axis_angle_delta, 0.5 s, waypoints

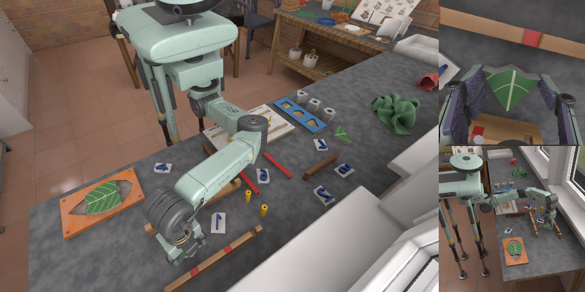R 715 -337 52, 0 0 -100, 21 -98 0, 68. Base. Camera 892 -334 638, -57 34 -75, 54 84 -2

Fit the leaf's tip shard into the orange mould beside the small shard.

position: -7.2 -5.6 5.5; rotation: -0.01 0.00 1.00 20.2; gripper: 5.6
base: 0.0 0.0 0.0
